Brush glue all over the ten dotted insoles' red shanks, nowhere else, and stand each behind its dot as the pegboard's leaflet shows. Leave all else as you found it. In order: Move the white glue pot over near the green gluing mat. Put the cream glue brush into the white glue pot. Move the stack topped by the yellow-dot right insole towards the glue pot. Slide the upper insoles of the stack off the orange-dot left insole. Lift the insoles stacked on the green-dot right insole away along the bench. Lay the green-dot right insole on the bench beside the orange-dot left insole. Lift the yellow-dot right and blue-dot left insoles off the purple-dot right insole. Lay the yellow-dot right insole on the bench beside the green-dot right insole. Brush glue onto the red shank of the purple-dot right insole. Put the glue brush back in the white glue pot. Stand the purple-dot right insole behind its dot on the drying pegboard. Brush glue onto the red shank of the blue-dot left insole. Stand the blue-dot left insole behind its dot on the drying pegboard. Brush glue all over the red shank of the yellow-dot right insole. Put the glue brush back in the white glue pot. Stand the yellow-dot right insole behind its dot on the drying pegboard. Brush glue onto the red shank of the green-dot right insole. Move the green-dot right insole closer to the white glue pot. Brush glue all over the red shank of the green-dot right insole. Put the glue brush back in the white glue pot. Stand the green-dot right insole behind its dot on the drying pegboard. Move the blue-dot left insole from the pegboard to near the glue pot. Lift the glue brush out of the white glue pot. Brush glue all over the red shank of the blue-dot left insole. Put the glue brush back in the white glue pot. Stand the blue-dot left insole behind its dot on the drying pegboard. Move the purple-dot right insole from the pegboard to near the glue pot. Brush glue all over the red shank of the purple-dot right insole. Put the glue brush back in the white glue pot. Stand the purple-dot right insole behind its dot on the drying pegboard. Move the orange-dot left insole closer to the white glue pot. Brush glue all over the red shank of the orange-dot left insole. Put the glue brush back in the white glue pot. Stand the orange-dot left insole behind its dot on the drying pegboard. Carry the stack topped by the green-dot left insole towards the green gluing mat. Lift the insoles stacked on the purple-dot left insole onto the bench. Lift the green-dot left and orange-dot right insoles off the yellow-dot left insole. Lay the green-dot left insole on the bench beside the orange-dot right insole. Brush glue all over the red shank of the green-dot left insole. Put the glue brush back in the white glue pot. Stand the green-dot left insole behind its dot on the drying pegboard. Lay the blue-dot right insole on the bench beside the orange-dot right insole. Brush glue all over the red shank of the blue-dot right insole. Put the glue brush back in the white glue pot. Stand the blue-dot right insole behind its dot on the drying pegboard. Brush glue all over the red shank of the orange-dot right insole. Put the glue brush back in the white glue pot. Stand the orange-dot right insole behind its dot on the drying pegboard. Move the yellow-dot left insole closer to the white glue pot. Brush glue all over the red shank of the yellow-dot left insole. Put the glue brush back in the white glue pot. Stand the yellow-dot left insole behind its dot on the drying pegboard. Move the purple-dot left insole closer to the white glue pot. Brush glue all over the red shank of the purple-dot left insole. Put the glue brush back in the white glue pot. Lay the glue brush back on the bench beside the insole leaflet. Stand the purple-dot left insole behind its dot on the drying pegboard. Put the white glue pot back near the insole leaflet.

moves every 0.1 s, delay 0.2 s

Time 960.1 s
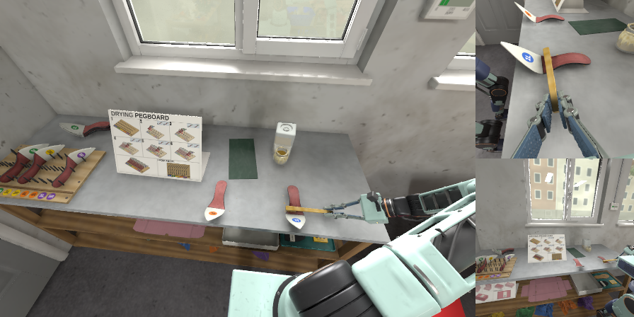C549 R598688339424562521508476597013e622569291 E506549

hold
hold
hold
R511498499
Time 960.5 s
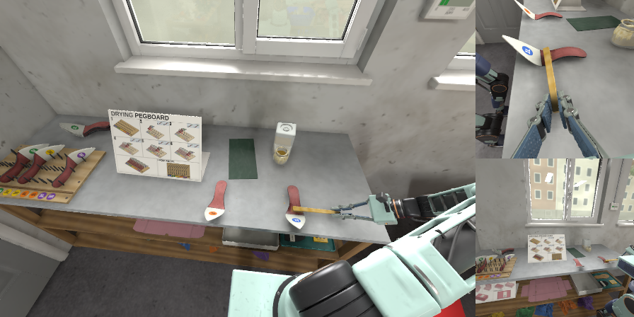C549 R604688339425562522508476597013e623571290 E506549

R519497498500499500500
R506499499
R488501501
R488501501
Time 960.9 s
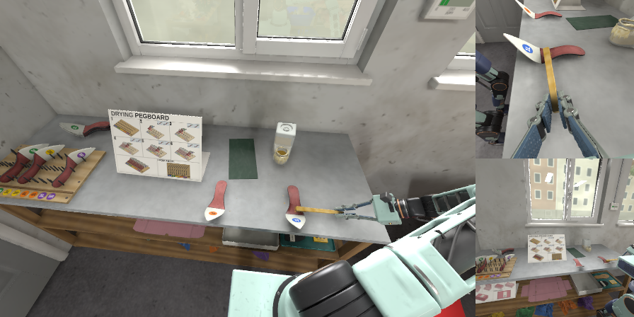C549 R608688339425562522508476597013e623572290 E506549

R499501500500500499500
R510501499
R517501498
R520500498500501500500
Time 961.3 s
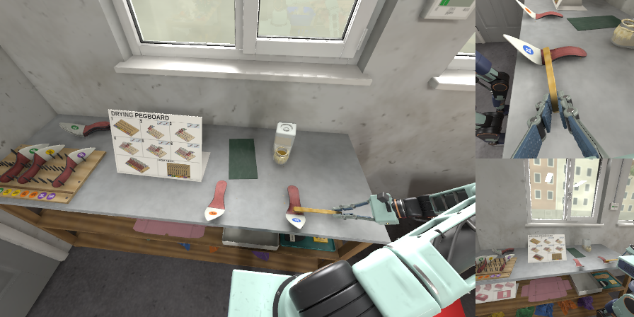C549 R606688339425563521507476597013e623571290 E506549

R518500498500501499500
R503499499
R487497501
R479498503e498490498
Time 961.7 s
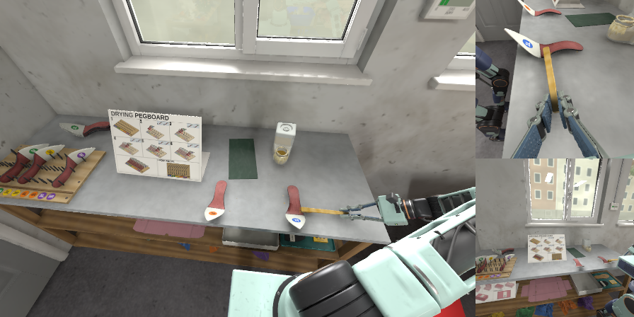C549 R613688338426563522508476597013e624574289 E506549

R479500502e498492500
R488502501e499497501
R499502500
R510501499500500500500
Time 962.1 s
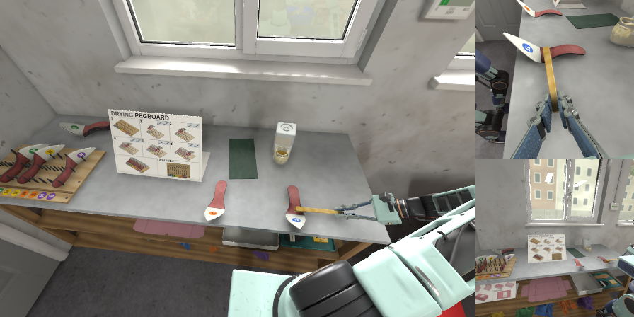C549 R606687338426564522508476597013e623570289 E506549

R517500498500500499500
R521500498
R518500498
R503499500
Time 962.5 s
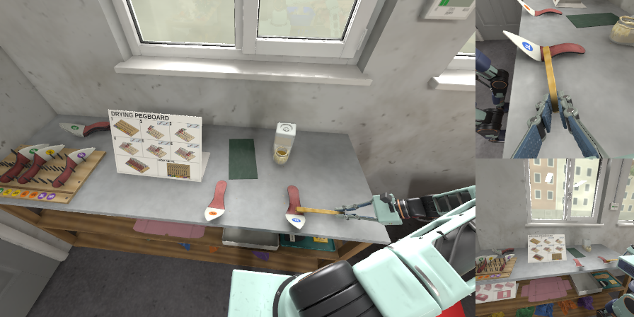C549 R609688338426564522508476597013e623571289 E506549

R486497502
R478498503
R479500502
R489502501500500500500
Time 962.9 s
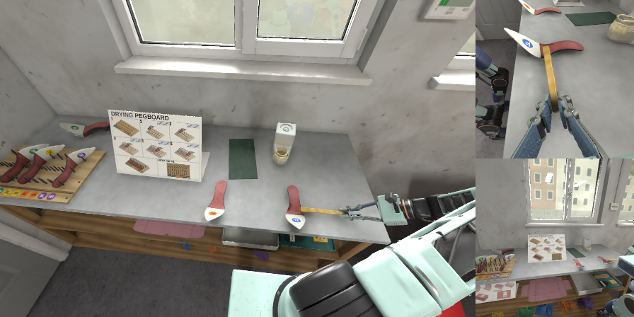C549 R611688338426564522508476597013e623571289 E506549

R500502500500500499500
R510501499
R517500498
R520500498500501499500
